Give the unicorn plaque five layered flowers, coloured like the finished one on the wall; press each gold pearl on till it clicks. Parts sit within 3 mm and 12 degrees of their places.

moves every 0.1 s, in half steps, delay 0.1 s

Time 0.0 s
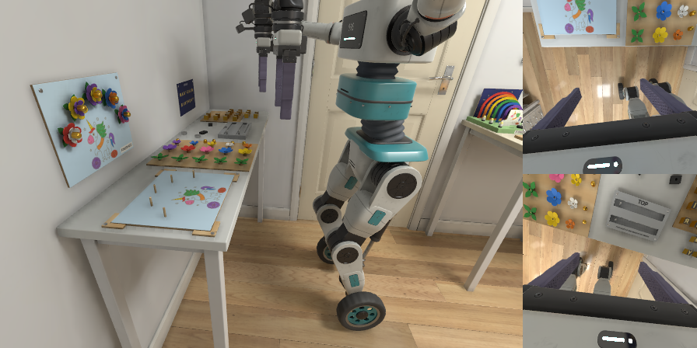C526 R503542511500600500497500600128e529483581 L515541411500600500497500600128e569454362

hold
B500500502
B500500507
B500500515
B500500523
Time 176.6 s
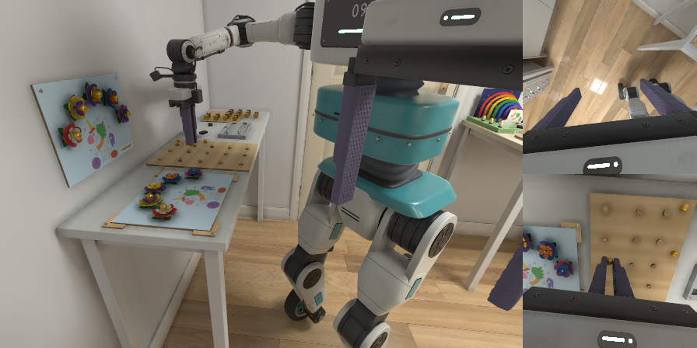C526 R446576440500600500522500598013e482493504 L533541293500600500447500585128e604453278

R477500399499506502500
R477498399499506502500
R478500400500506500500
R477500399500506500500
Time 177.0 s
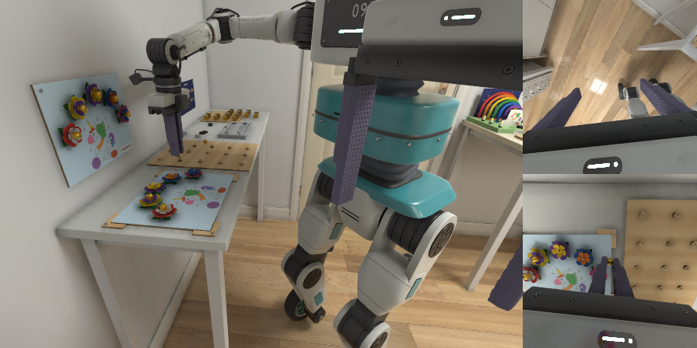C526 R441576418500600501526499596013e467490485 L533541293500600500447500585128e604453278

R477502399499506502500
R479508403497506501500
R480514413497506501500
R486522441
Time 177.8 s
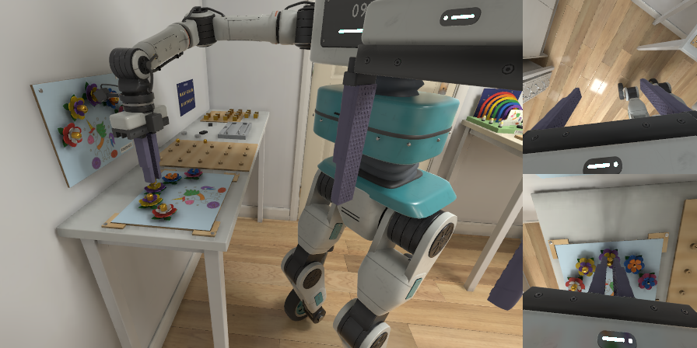C526 R435581393500600500531500595013e459493461 L533541293500600500447500585128e604453278

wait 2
R499502502
R500506500
R500508500
R500508500
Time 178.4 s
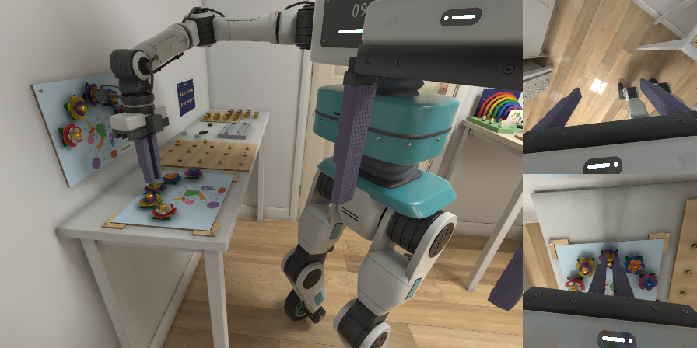C526 R435582393500600500531500595013e459494461 L533541293500600500447500585128e604453278

R500508500e497494493
R500510500500500500510e499494494
R500506500500500500509e499500497
R500502500e500502500
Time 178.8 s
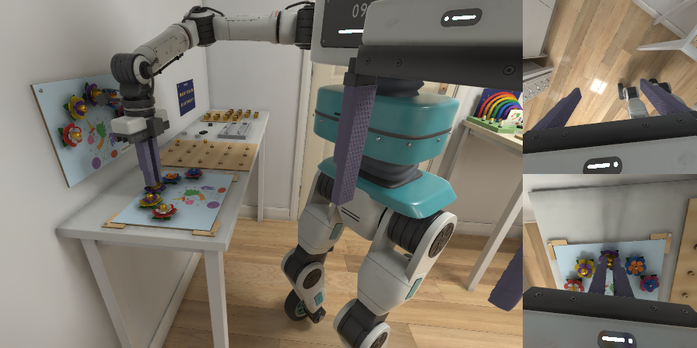C526 R435584393500600500531500595013e459493460 L533541293500600500447500585128e604454278

Re500502500
hold
hold
R500496500
R500486500
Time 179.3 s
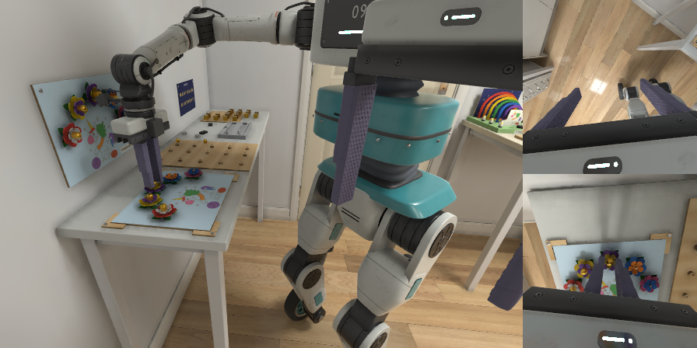C526 R435584393500600500531500595022e459493460 L533541293500600500447500585128e604454278

R500478500
R500484500
hold
hold
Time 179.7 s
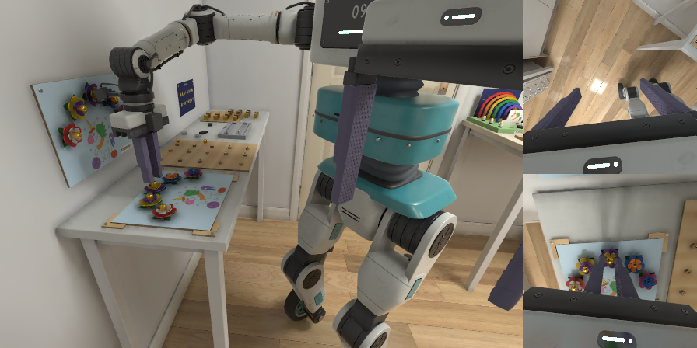C526 R435581393500600500531500595022e459492461 L533541293500600500447500585128e604454278

R499500502500500500478
hold
R500500500
hold
hold
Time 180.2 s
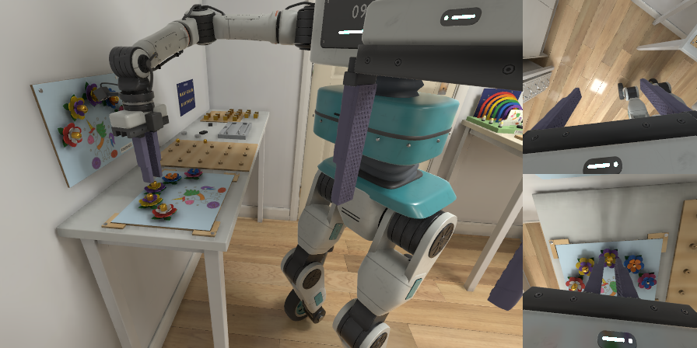C526 R435581393500600500531500595018e459492461 L533541293500600500447500585128e604454278

hold
R500502500
R500508500
R500516500
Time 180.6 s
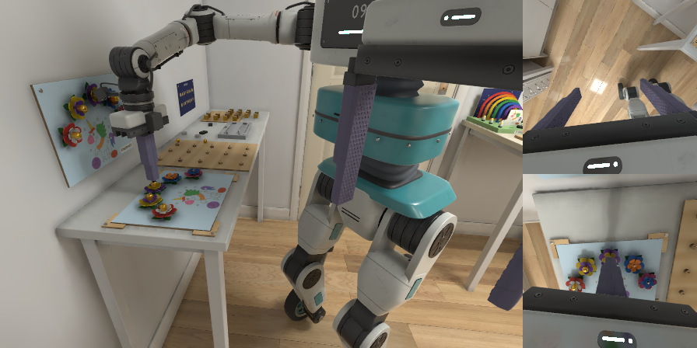C526 R435581393500600500531500595000e459492461 L533541293500600500447500585128e604454278

R500520500
R500524500
R502532501
R501538503
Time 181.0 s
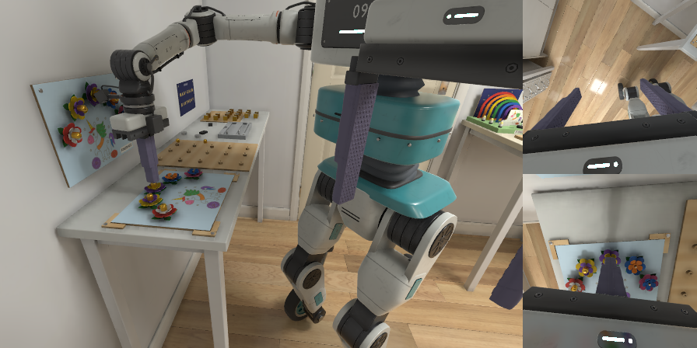C526 R435582393500600499531501595000e459493460 L533541293500600500447500585128e604454278

R501540503
hold
hold
R501524503
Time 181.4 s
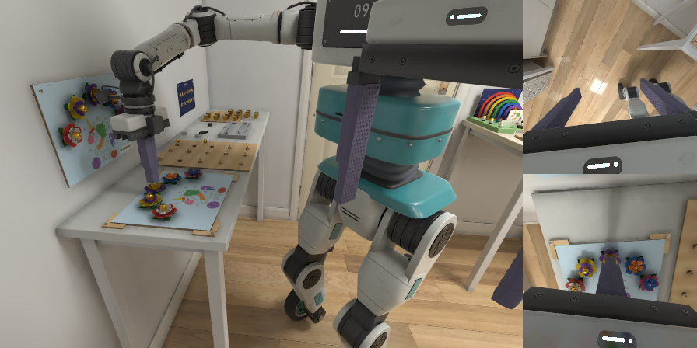C526 R434582393499600499531501595000e459493460 L534541293499600500447500585128e604454278

R501506506501500498522
R504482527501498498500
R508460550
R512462574499496502500
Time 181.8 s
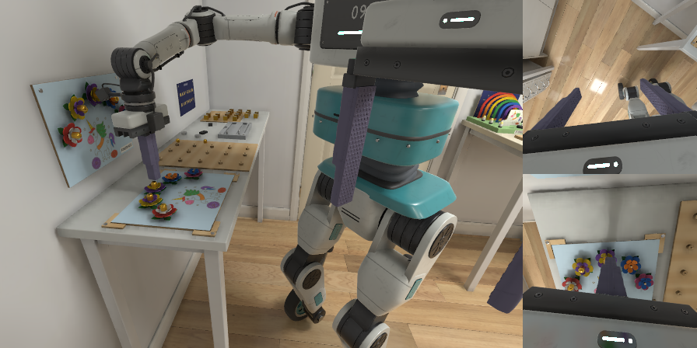C526 R435580396500600500530499595001e459492463 L533541293500600500447500585128e604454278

R514482592500494500500
R513496601501494498500
R513500601500494500500
R515502602500492500500
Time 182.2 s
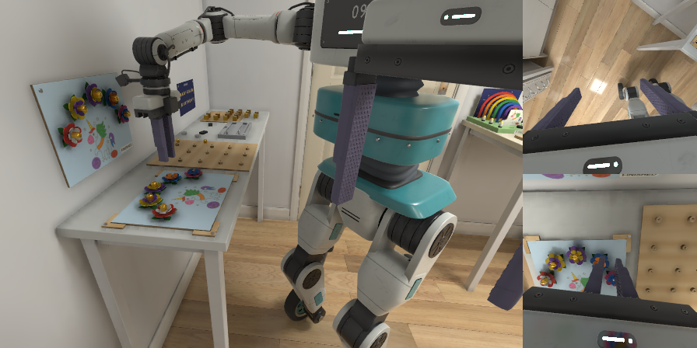C526 R438576417500600500526500596022e466491481 L533541293500600500447500585128e604454278

R515500602501492498500
R515500602501494498500
R513500601503494499500
R513500601502494501500
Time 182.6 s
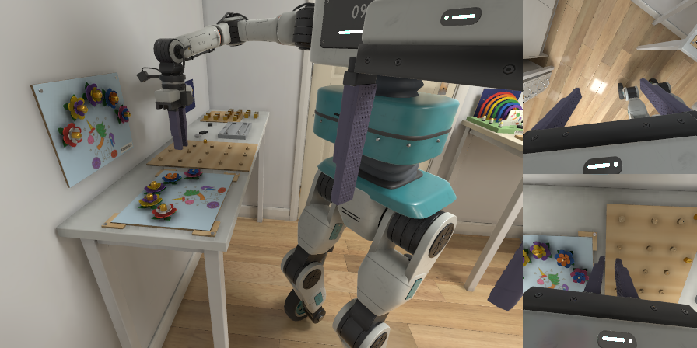C526 R442576442500600500520500598022e482493504 L533541293500600500447500585128e604454278

R516500601500494500500
R516502601501494498500
R513502601501494498500
R513502601503494499500
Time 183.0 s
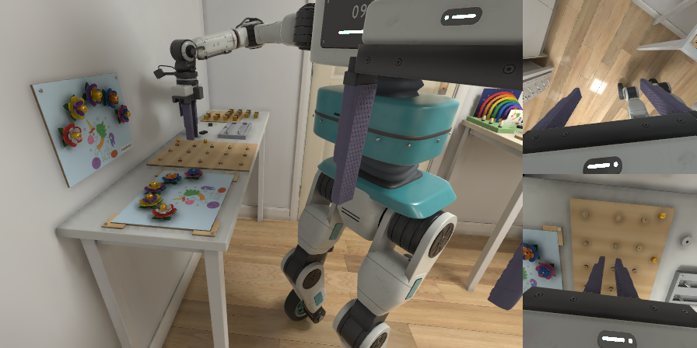C526 R445576465500600499516501599022e499495516 L533541293500600500447500585128e604454278

R515502602502494501500e570514531 Le498500499
R514512597500494500500e563514524
R512524584501494498500e547510516
R508530555
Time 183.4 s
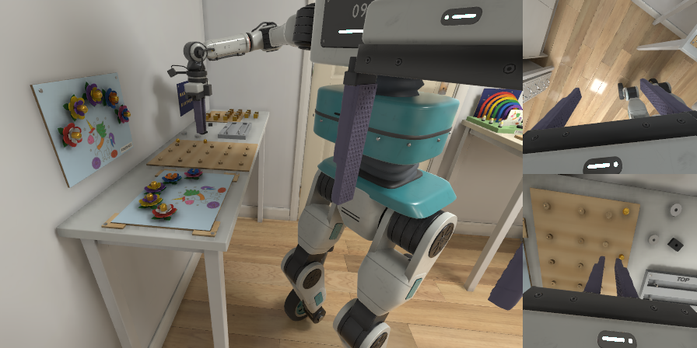C526 R448578484500600499512501599022e511497521 L533541293500600500447500585128e604454278

R503530525
R502518508
hold
R500500500
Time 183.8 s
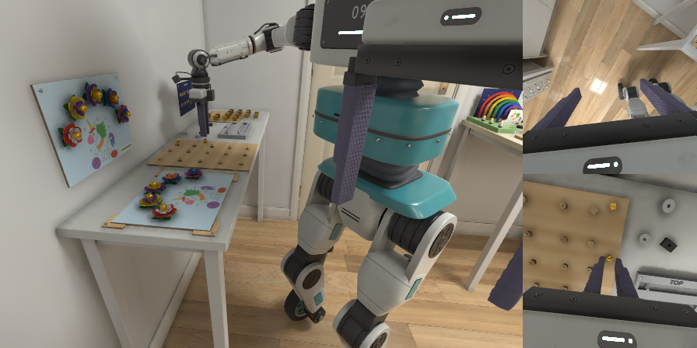C526 R449583489500600500511500599022e514497522 L533541293500600500447500585128e604454278

hold
R498504499
R498516499
R498526499
R498526499
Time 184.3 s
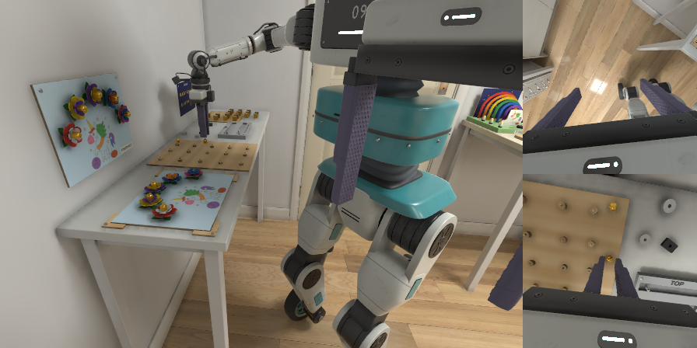C526 R448585489500600500511500599022e512497521 L533541293500600500447500585128e604454278

R500520500
R500510500
hold
hold
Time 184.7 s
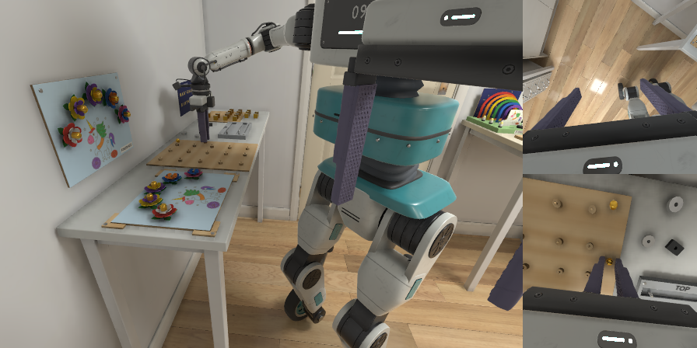C526 R448588489500600500511500599022e512497521 L533541293500600500447500585128e604454278

R500500500500500500485
hold
hold
hold
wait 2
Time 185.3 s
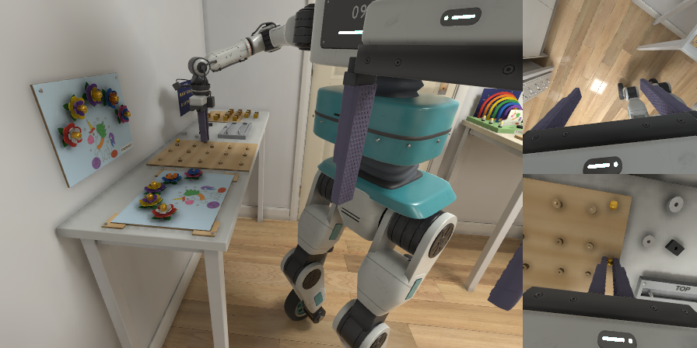C526 R448588489500600500511500599012e512497521 L533541293500600500447500585128e604454278

R500498500
R500486500
R500470496
R499452480499502502500
R497442457500506500500e491504496
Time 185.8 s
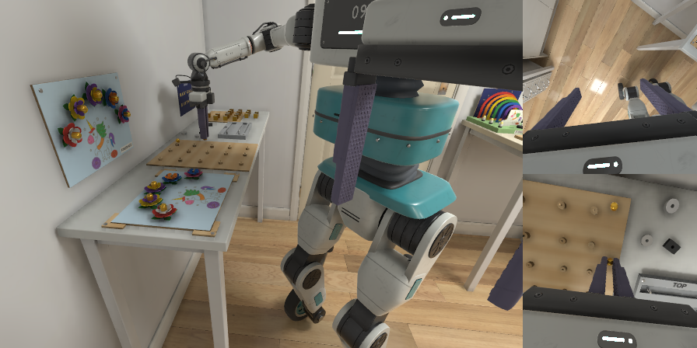C526 R448584488500600500511500599012e512497521 L533541293500600500447500585128e604454278

R494456432501508498500e469504489
R492480412500508500500
R491494404500510500500
R492500402498510499500
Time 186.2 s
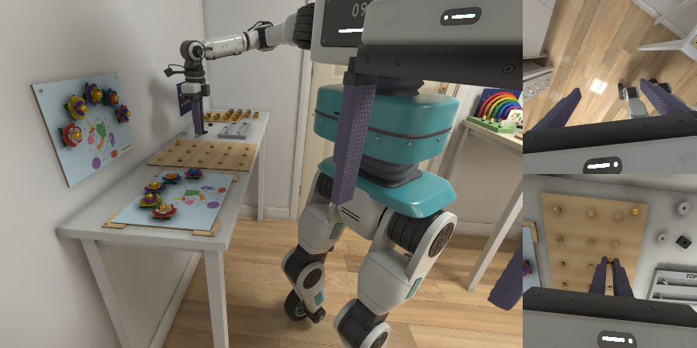C526 R447576472500600501517499599012e506497519 L533541293500600500447500585128e604453278

R492500402498510499500
R493500400498510499500
R491500399499510502500
R492500402499510502500
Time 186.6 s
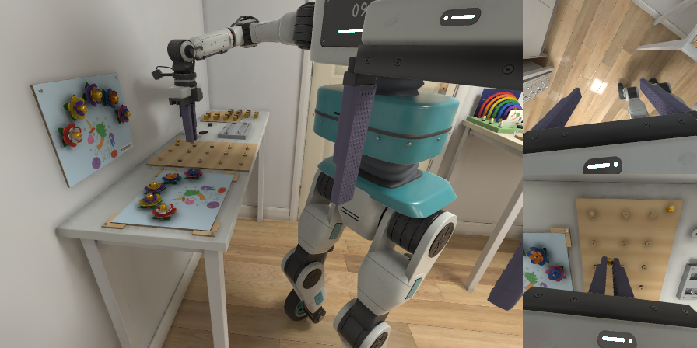C526 R445576447500600501526499597012e486493507 L533541293500600500447500585128e604454278

R492500402498510499500
R490500401498510499500
R490500401499510502500e442486424
R491502404499508502500
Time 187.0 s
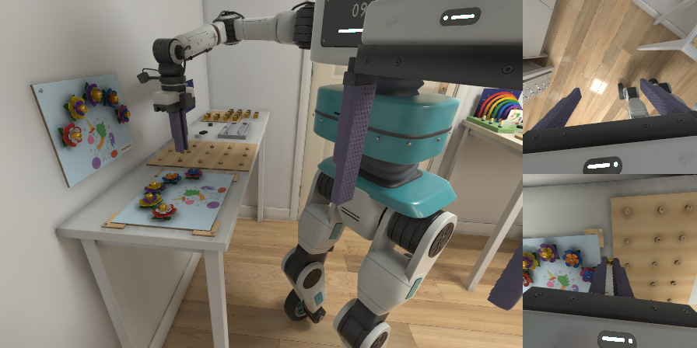C526 R443576425500600501533499594012e472491492 L533541293500600500447500585128e604454278

R490506408499508502500
R495516416498508499500
R495524445
R496524473
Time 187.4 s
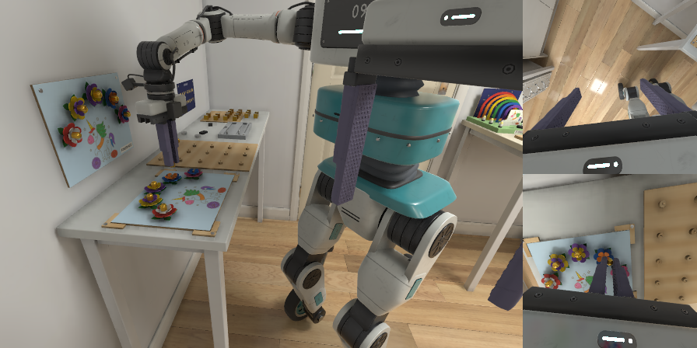C526 R441579408501600501538499593012e463491476 L533541293500600500447500585128e604454278

R498516492
R500504500499500502500
hold
R500500500
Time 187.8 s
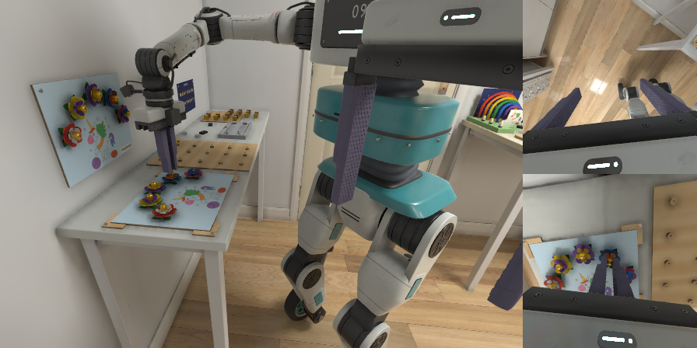C526 R441581407500600500538500593012e463492475 L533541293500600500447500585128e604454278

hold
R500504500
R500506500
R500508500
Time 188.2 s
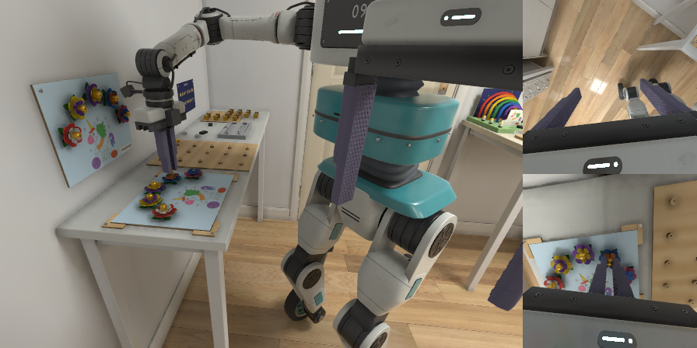C526 R441582407500600500538500593012e463492475 L533541293500600500447500585128e604454278

R500508500
R500508500
R500508500500500500510
R500504500500500500509
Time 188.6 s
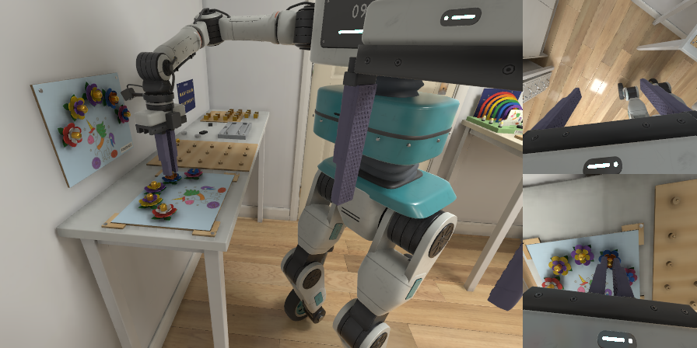C526 R441584407500600500538500593012e463493475 L533541293500600500447500585128e604454278

hold
hold
hold
R500488500
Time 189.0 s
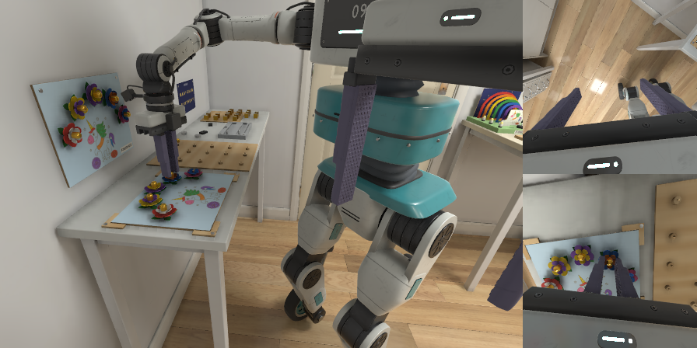C526 R441584407500600500538500593021e463493475 L533541293500600500447500585128e604454278

R500478500500500500478
R500482500
hold
hold
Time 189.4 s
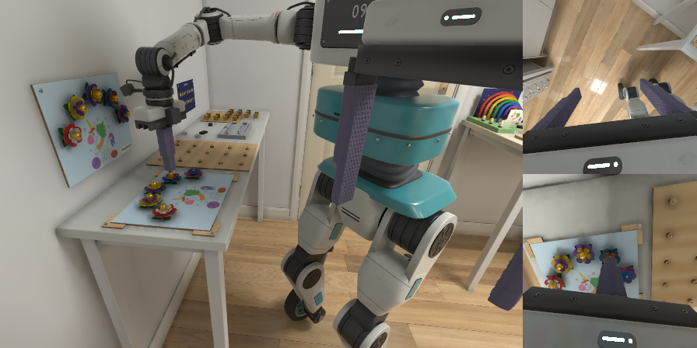C526 R441581407500600500538500593000e463492475 L533541293500600500447500585128e604454278

hold
R500508500
R500516500
R500520500
R502524501
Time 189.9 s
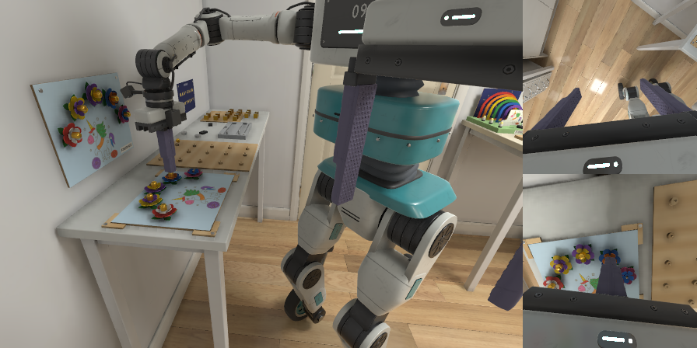C526 R441582407500600500538500593000e463492475 L533541293500600500447500585128e604454278

R501532503
R501538503
R501540503
hold
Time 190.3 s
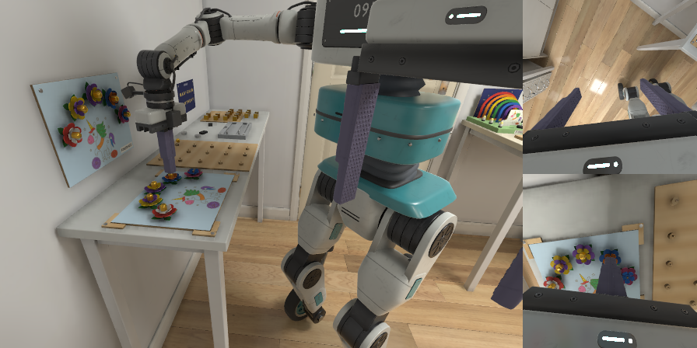C526 R441582407499600500538501593000e463493475 L534541293499600500447500585128e604454278

hold
R501524503
R500508507501500498522
R495482526500498500500e511484524
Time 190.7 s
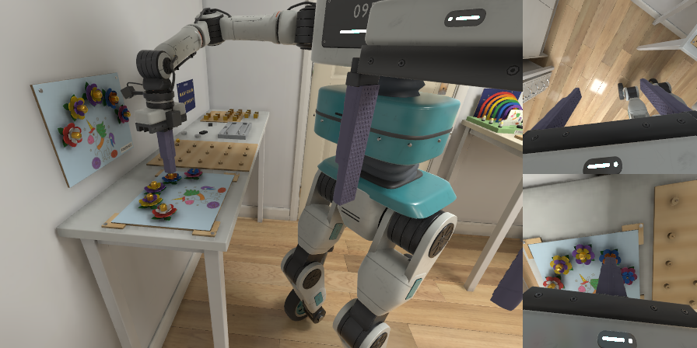C526 R441582407500600500538500593000e463493475 L533541293500600500447500585128e604454278

R489460547500496500500
R483462570499494502500
R479482591501492503500
R476496601501490503500
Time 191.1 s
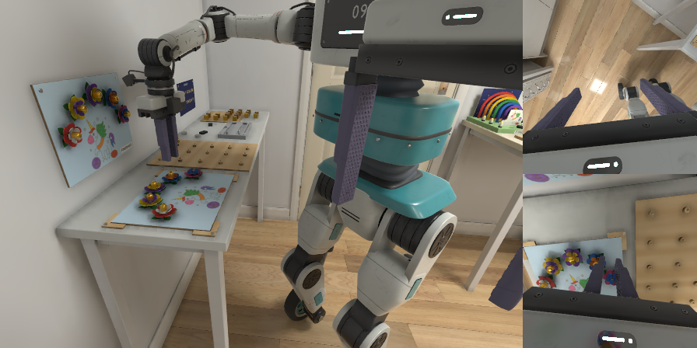C526 R438576422498600500534501594022e469490488 L533541293500600500447500585128e604454278

R477500599501490503500
R477500599502490504500
R477500599502490504500
R477502599503490502500
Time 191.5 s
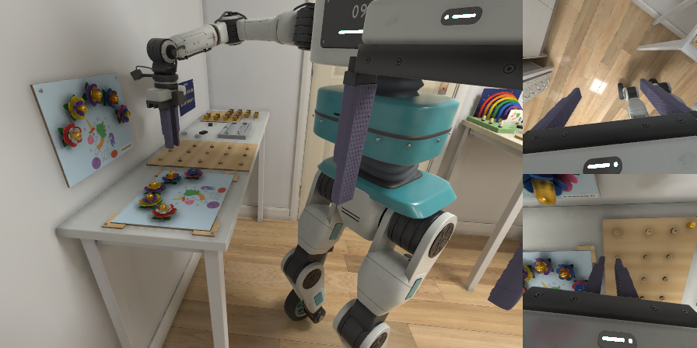C526 R433576441496600500527501596022e477492499 L533541293500600500447500585128e604454278

R477502599503490502500
R475500598502490504500
R477500599501490503500
R476502601501490503500
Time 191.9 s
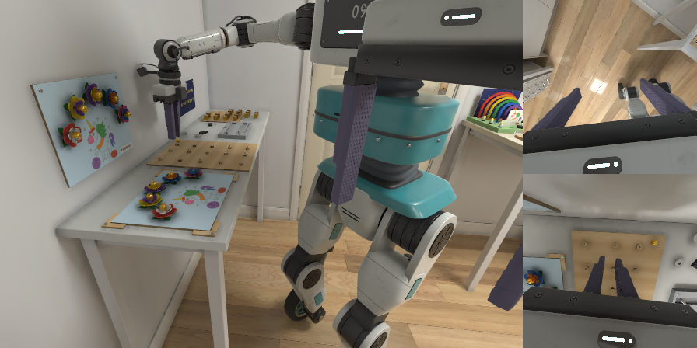C526 R428576463494600501519501598022e488494509 L533541293500600500447500585128e604454278

R475504598502490504500
R477512592502490504500
R480524582502492504500
R489530555
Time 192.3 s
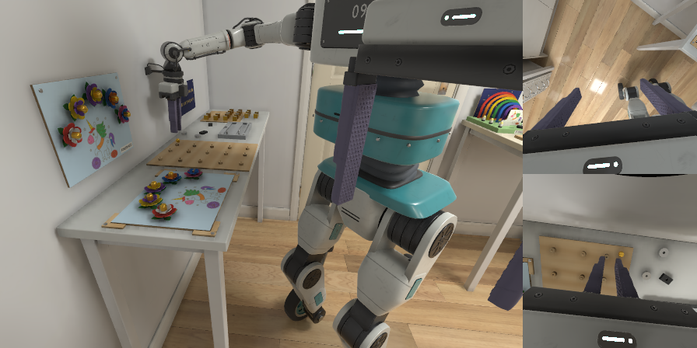C526 R423578484492600500512501599022e495495513 L533541293500600500447500585128e604454278

R495530526
R497518508
hold
hold
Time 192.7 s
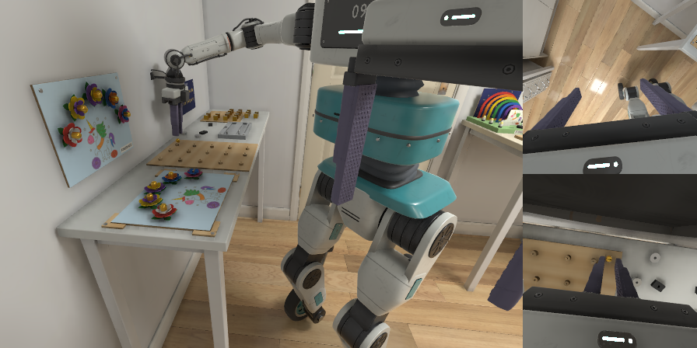C526 R422583490491600501511500599022e495495514 L533541293500600500447500585128e604454278

hold
R499514497
R498528496
R498528499
R498520499
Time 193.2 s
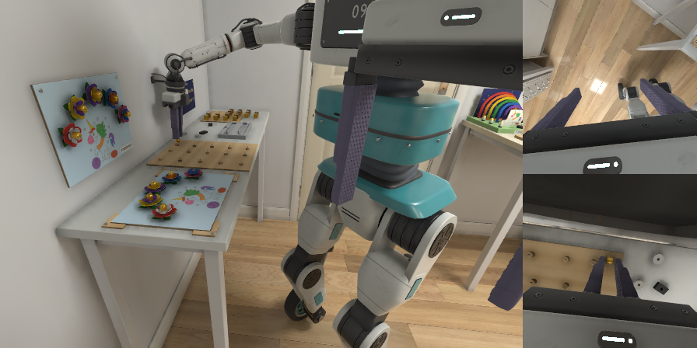C526 R421587489491600501511500599022e494495513 L533541293500600500447500585128e604454278

R500510500
hold
hold
R500500500500500500485
hold
